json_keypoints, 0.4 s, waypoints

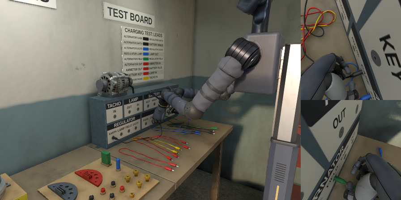R 625 -126 76, 46 24 -85, 4 -97 -25, 8, tips 17 30 106, 18 64 108, 7 43 71, -10 42 61, -21 40 56. L 631 32 77, 46 -63 -63, -2 -71 70, 9, tips 18 -30 106, 18 -65 108, 7 -44 74, -10 -40 66, -22 -39 58. Base. Camera -129 1115 496, 59 -78 -21, -80 -60 0
{"right": {"points": [569.2, -154.7, 178.5, 623.9, -112.1, 79.6, 625.1, -139.4, 72.5], "thumb": [17.0, 30.4, 106.3], "index": [17.8, 64.2, 108.0], "middle": [6.7, 43.1, 71.3], "ring": [-9.7, 41.7, 60.8], "little": [-21.5, 39.7, 56.4]}, "left": {"points": [576.4, 107.9, 152.7, 630.7, 21.8, 87.6, 631.3, 42.7, 67.0], "thumb": [17.6, -30.0, 106.3], "index": [17.5, -64.7, 107.8], "middle": [6.6, -43.8, 74.4], "ring": [-10.3, -40.4, 65.7], "little": [-22.0, -39.5, 58.1]}, "base": [0.0, 0.0, 0.000]}

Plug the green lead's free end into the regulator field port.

{"right": {"points": [527.3, -211.4, 232.5, 557.8, -160.1, 127.5, 568.8, -185.0, 122.2], "thumb": [17.0, 30.6, 105.9], "index": [17.6, 64.4, 107.8], "middle": [6.7, 43.2, 74.2], "ring": [-9.7, 40.0, 65.9], "little": [-21.3, 39.5, 59.3]}, "left": {"points": [541.6, 88.0, 198.5, 554.5, -4.1, 121.3, 565.1, 16.2, 104.2], "thumb": [17.5, -29.6, 106.7], "index": [17.3, -64.6, 107.5], "middle": [6.6, -43.4, 74.2], "ring": [-10.3, -40.2, 65.9], "little": [-21.0, -39.5, 59.5]}}
